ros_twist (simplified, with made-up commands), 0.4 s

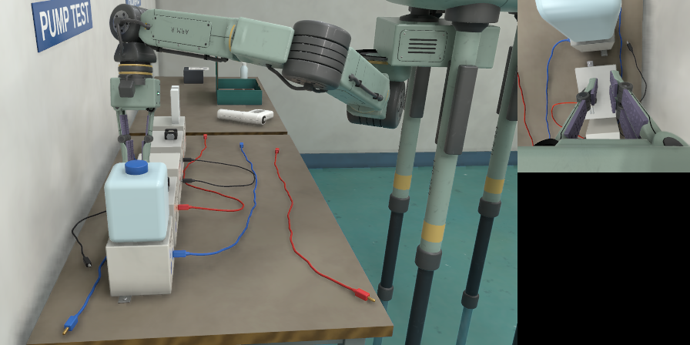R 715 201 186, -1 24 -97, 100 4 0, 20. Base. Camera 458 1097 512, 2 -93 -36, -100 -3 2

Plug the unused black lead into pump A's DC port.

twist: {linear: {x: 0.096, y: 0.089, z: -0.043}, angular: {x: -0.07, y: -0.19, z: 0.49}}
gripper: {position: 0.020}
cmd_vel: {linear: {x: 0.001, y: 0.000}, angular: {z: 0.000}}
